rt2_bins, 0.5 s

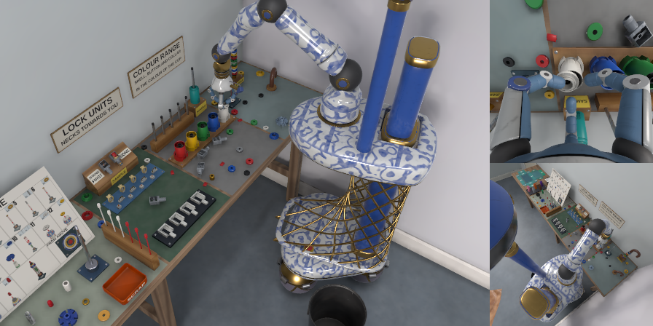R 541 -43 91, 1 0 -100, 71 70 1, 36, tips 0 -19 133, 26 15 132, -25 14 133. Base. Camera -87 1408 1376, 24 -65 -72, -94 -34 0

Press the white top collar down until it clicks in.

0 128 128 126 128 128 128 223 128 126 128 118 122 128 138 122 128 128 128 128
